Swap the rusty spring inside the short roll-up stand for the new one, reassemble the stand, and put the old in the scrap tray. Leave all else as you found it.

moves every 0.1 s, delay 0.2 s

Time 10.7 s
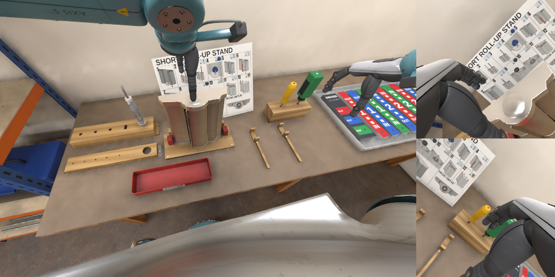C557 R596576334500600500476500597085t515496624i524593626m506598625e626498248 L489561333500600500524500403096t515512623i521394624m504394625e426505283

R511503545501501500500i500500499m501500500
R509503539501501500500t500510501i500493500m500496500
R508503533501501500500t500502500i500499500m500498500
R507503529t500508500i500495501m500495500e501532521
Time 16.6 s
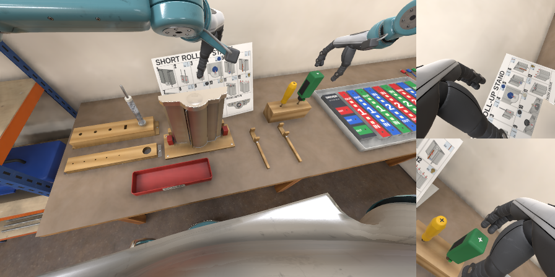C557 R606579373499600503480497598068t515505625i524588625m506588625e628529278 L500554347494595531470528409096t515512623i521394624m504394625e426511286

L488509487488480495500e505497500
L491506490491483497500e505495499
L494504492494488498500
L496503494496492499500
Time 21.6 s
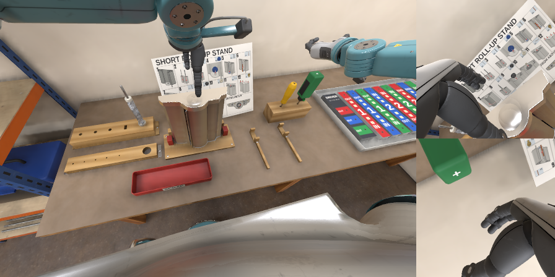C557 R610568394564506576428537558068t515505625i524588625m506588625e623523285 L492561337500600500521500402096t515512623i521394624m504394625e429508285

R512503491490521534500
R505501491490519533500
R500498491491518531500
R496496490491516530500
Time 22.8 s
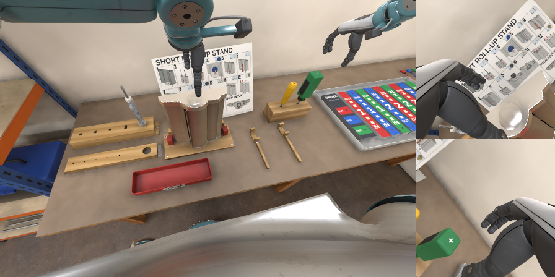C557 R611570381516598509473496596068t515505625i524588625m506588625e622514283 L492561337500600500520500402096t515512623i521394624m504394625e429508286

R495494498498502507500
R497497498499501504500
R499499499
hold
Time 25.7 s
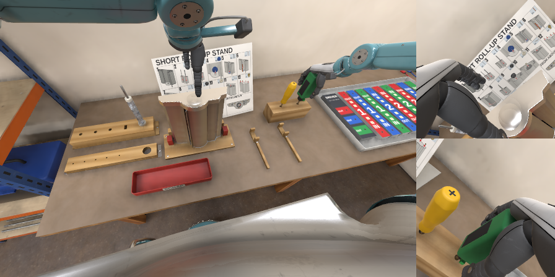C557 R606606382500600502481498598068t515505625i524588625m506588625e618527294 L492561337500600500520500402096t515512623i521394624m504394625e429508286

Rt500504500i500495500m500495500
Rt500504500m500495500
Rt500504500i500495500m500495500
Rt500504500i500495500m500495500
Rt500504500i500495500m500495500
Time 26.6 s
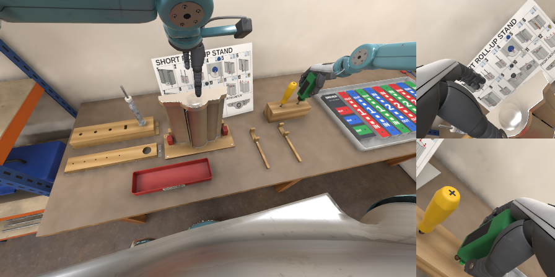C557 R606606382500600502481498598049t516513625i524578625m506577625e618527294 L492561337500600500520500402096t515512623i521394624m504394625e429508286

Rt500504500i500495500m500495500
Rt500504499i500497499m500498499
Rt501516497i499492498m500492497
Rt502527493i498486497m499487495
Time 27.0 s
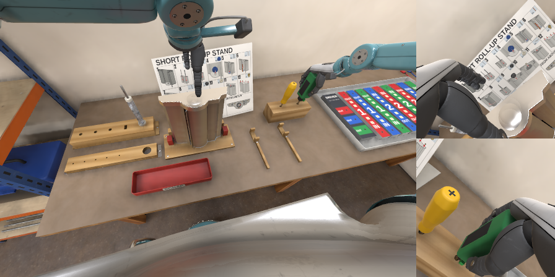C557 R606606382500600503481497598040t516518625i524573626m506573626e618527294 L492561337500600500520500402096t515512623i521394624m504394625e429508285

Rt502530491i498484496m499485494
Rt502530491i498482496m499483495
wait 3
R500491499
R500480499
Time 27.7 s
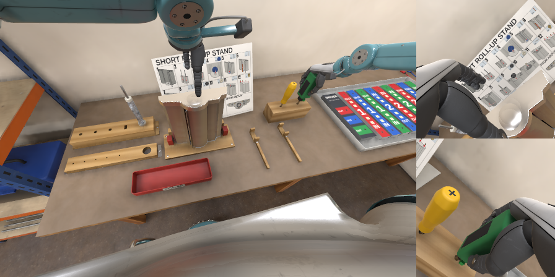C557 R606606382499600503481497598036t515521624i523571625m506571625e618527294 L492561337500600500520500402096t515512623i521394624m504394625e429508285

R500466500
R499457499
R497454494
R495455487
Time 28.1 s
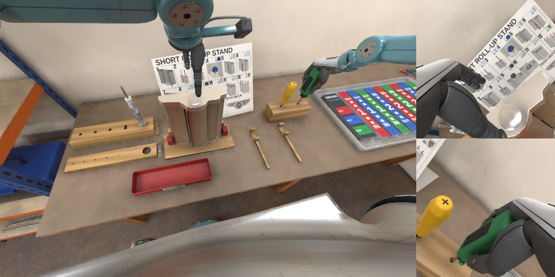C557 R606599382499600503481497598036t515520624i523571626m506571625e619524291 L492561337500600500520500402096t515512623i521394624m504394625e429508285

R491461476
R487467466499499499500
R483475457498499500500
R482481455497499500500
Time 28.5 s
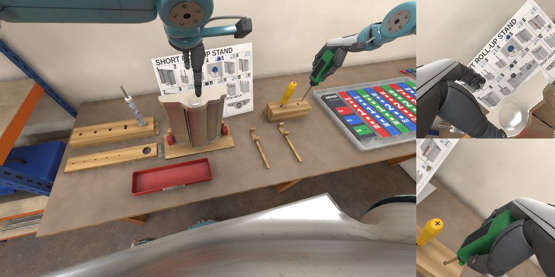C557 R604581376500600503481497598036t515520624i523571626m506571625e624519282 L492561337500600500520500402096t515512623i521394624m504394625e429508285

R484486463e511566482
R488489473
R495494485
R498497494
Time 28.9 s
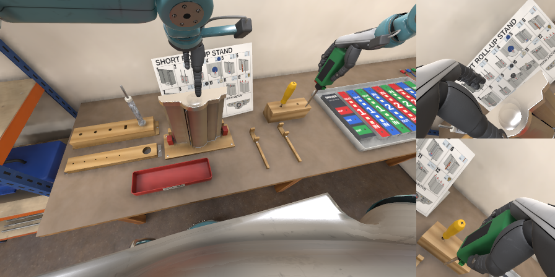C557 R597572359500600501480499598036t515520624i523571626m506571625e631538270 L492561337500600500520500402096t515512623i521394624m504394625e429508286

hold
hold
R491496499 L500504500t500498501i500502501m500503500
R480492497 L500509500t500496501i500505501m500505500
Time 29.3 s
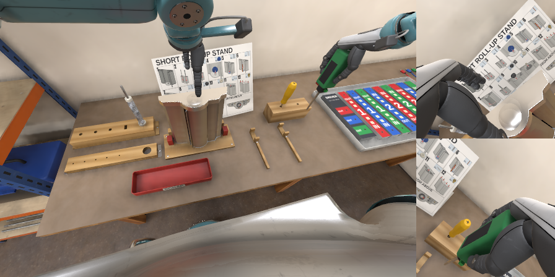C557 R596571355500600500480500598036t515520624i523571626m506571625e631545269 L492561337500600500520500402096t515512623i521394624m504394625e429508286

R468487495 L499516500t500496501m500505500
R460486493 L499519500t500495501i500502501m500501500
R456484492 L499517500t500498500i500501500m500501500
R455484492 L500512500i500501500m500501500
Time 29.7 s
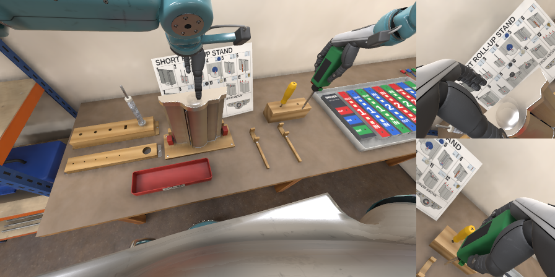C557 R588568354500600500480500598036t515520624i523571626m506571625e631535270 L492565337500600500520500402095t515508624i521399625m504398625e429510286

R455482493 L500507500
R455481493
R456480493
R457480494
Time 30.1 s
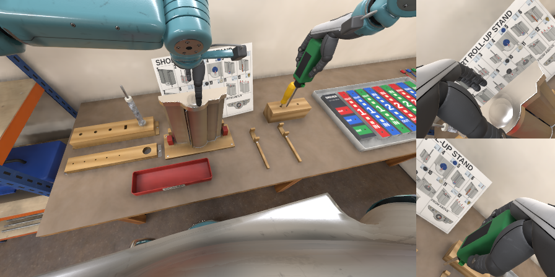C557 R569562350501600500480501598036t515520624i523571626m506571625e625510274 L492571338500600500520500402092t515506624i521400625m504399625e429513287

R457480494
R458480494
R466483495
R476488496
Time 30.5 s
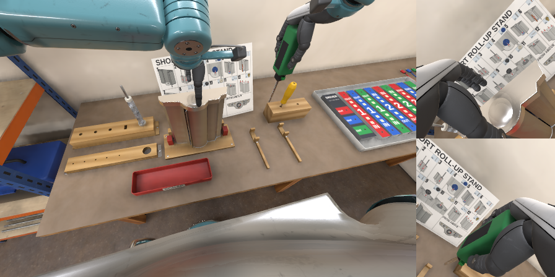C557 R550553348501600500480500598036t515520624i523571626m506571625e613494280 L492571338500600500520500402092t515506624i521400625m504399625e429513287

R488493498
hold
R500499500
hold
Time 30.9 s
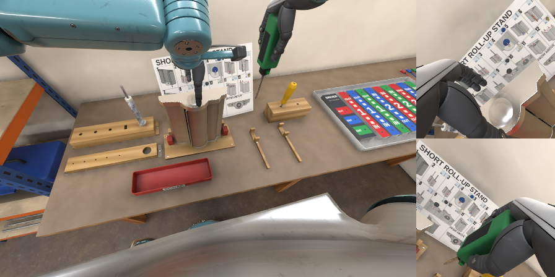C557 R539548346500600500480500598036t515520624i523571626m506571625e604487282 L492571338500600500520500402092t515506624i521400625m504399625e429513287

hold
Rt501531491m500484494 Lt500501500i500499500
Lt500503500i501497500m501498500
Lt500504499i502496499m501496500
Lt500504499i502496499m502495500
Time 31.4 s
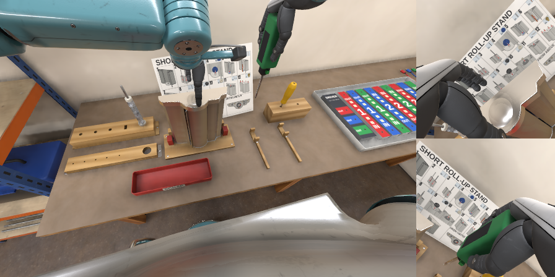C557 R539548346500600500480500598036t515520624i523571626m506571625e604487282 L492571338500600500520500402093t515507624i521399625m504399625e429513287

Lt500503499i502497499
Lm501498500
hold
hold
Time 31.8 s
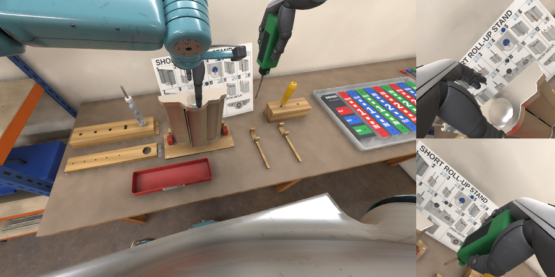C557 R539548346500600500480500598036t515520624i523571626m506571625e604487282 L492571338500600500520500402096t515511623i524395624m506394625e429513287

hold
R500493499e499494498 L501494499e498512503
R500485499e497482494 L501486499e497524505
R500478499e495474493 L499480499e499528504
R500478499e495472494 L499479500e503526501
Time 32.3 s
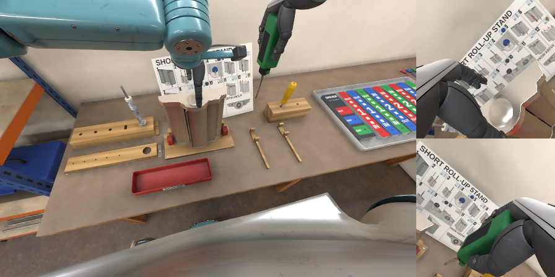C557 R539548346500600500480500598036t515520624i523571626m506571625e604486282 L492570338500600500520500402096t515512623i524396625m506394625e428515288

R500483500e495476496 L500484501e507526500
R500491501e496485499 L500492501e509530499
Re498495500 L499499501e507526499
R500499501 Le504513500
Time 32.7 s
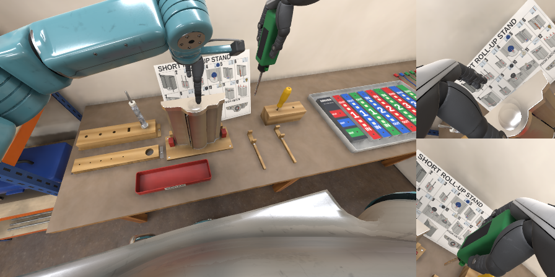C557 R538548349500600500480500598036t515520624i523571626m506571625e602484282 L492570340500600500520500402096t515512623i524396625m506394625e428535292

hold
hold
hold
L500509500t500494502i500503501m500503500e496500499
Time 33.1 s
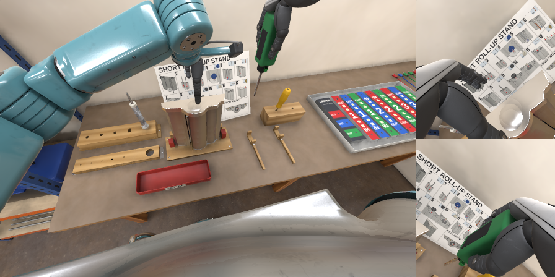C557 R538548349500600500480500598036t515520624i523571626m506571625e601484282 L491571341500600500520500402096t515512623i524396625m506394625e430543291

L499520501i500505501m500505500e494499499
L498529501t500495501i500504500m500505500e494506498
L498532501t500499500i500499499m501500500
Rt503531491 L499530501t500488502i500499500m500505501
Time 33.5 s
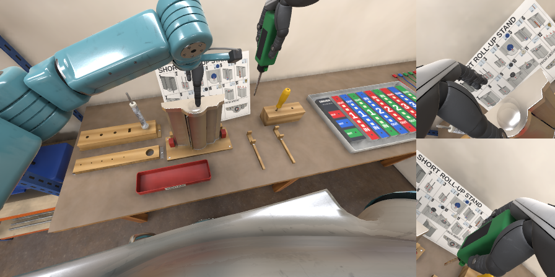C557 R538548349500600500480500598036t515520624i523571626m506571625e601484283 L491575341500600500520500402095t515508624i524399626m506397625e429543291

L500525500t500499500i500494498m500502500
L500519500t500497501i500496499
L500512500t500485501i500504501m500507500
L500506499t500503499i501499499m500500499
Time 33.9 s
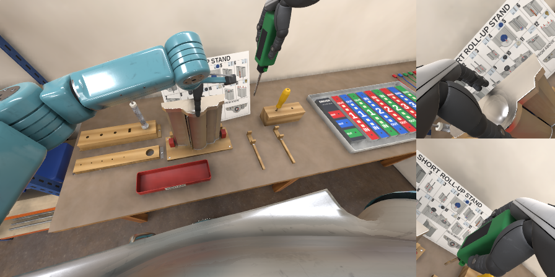C557 R538549349500600500480500598036t515520624i523571626m506571625e601484283 L491588341500600500520500402084t515501626i523403627m506401626e428549290

Lt500496500i500499500m500504500
Lt500511498i500496498m500496500
Lt500504498i500495498m500503500
Lt500501499i500500499m500505500
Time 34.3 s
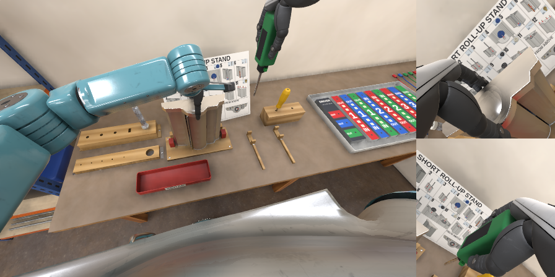C557 R538549349500600500480500598036t515520624i523571626m506571625e601484283 L491591341500600500520500402080t515499626i524404627m506403625e428551290

Li500503500m500505500
Lt500495500i500504500m500505500
Li500504500m500505500
Lt500496500i500503500m500505500
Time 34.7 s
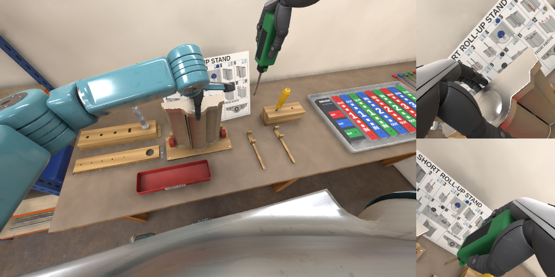C557 R538549349500600500480500598036t515520624i523571626m506571625e601484283 L491591341500600500520500402081t515501625i523402626m506408625e428551290

L500500500t500496500i500503500m500499500
Lt500496500i500503500m500499500
Lt500496500i500503500
Lt500501500i500503500
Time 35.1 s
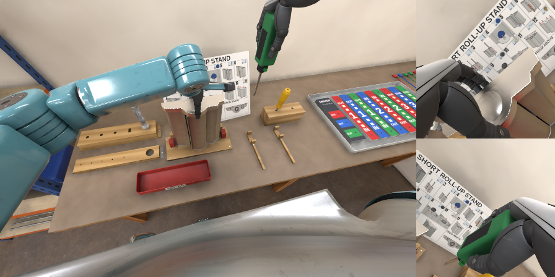C557 R538549349500600500480500598036t515520624i523571626m506571625e601484283 L491591341500600500520500402072t515495625i523407626m506410625e428551290

Li500503500
Lt499500500i500499500
Lt501480499i500508500m500510499
Lt502460493i499518500m500519497
Lt504448485i498526498m499526495
L499497500
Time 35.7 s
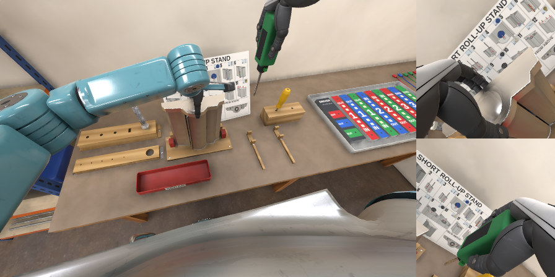C557 R538549349500600500480500598036t515520624i523571626m506571625e601484283 L491591341500600500520500402067t515492625i524411626m506411625e428551290

L499494501t505448483i498528496m499528493
L499489501t505449483
L500483501
L500481499
L500482499
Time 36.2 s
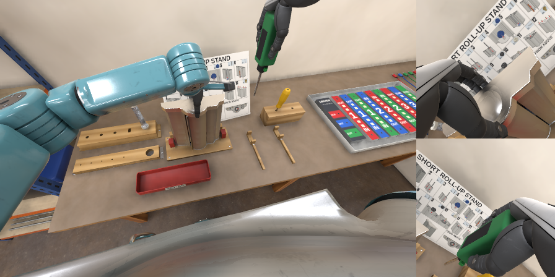C557 R538549349500600500480500598036t515520624i523571626m506571625e601484282 L491590341500600500520500402065t515491625i523411626m506411625e427550290

L500483500
L500487500
L500493500
hold
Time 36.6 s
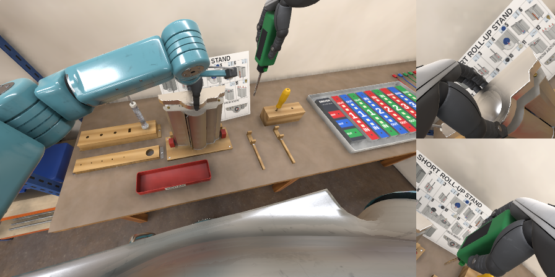C557 R538549349500600500480500598036t515520624i523571626m506571625e601484283 L491582341500600500520500402065t515491625i523411625m506411625e428546291

hold
L489499497e488497498
L476499493
L462500489
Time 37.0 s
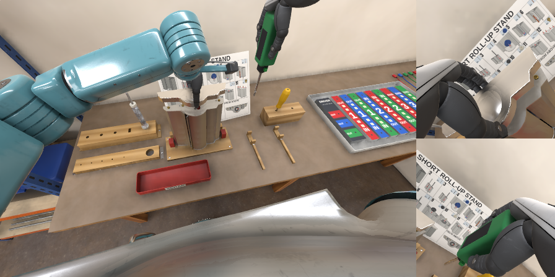C557 R538549349500600500480500598036t515520624i523571626m506571625e601484283 L491580341500600500520500402065t515491625i523411625m506411625e428546291

L453500487500500500500
L448500486
L448500486e453500475
L448500485e454498471
